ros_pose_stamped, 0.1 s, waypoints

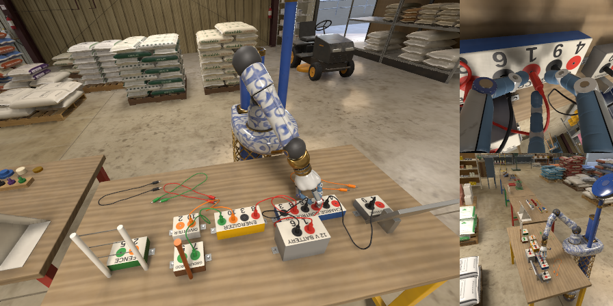R 525 92 75, 22 37 -90, 42 80 43, 27, tips 0 -21 146, 19 11 147, -19 11 147. Base. Camera 1004 -273 714, -80 8 -60, 14 99 -6
pose: {position: {x: 0.5247, y: 0.0924, z: 0.0745}, orientation: {x: 0.235, y: 0.947, z: 0.210, w: 0.062}}
gripper: {position: 0.0267}
thumb: {thumb_x: 0.0000, thumb_y: -0.0206, thumb_z: 0.1464}
index: {index_x: 0.0185, index_y: 0.0105, index_z: 0.1467}
middle: {middle_x: -0.0189, middle_y: 0.0114, middle_z: 0.1467}
base: {forward: 0.0000, left: 0.0000, turn_left: 0.000}

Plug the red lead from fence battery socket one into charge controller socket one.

pose: {position: {x: 0.5259, y: 0.0955, z: 0.0852}, orientation: {x: 0.246, y: 0.967, z: 0.071, w: 0.021}}
gripper: {position: 0.0279}
thumb: {thumb_x: 0.0000, thumb_y: -0.0207, thumb_z: 0.1464}
index: {index_x: 0.0181, index_y: 0.0105, index_z: 0.1463}
middle: {middle_x: -0.0201, middle_y: 0.0125, middle_z: 0.1469}
base: {forward: 0.0001, left: -0.0002, turn_left: -0.001}
